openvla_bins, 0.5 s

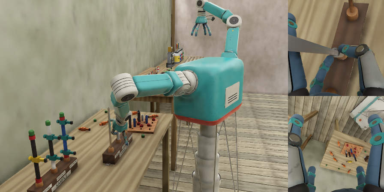R 417 -453 1936, 2 96 28, -63 23 -75, 126, tips 0 -73 123, 72 0 123, 0 72 123, -72 0 123. L -145 202 1491, -19 54 82, 80 -40 45, 17, tips 0 15 123, 83 0 119, 0 -15 123, -88 0 115. Base. Camera 728, -2 -96 -28

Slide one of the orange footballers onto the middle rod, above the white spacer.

128 128 128 128 128 128 255 128 128 128 128 128 128 128 128 128 128 128 128 126 50 106 121 130 128 70 128 133 128 134 128 123 128 122 128 124 128 125 128 128 128
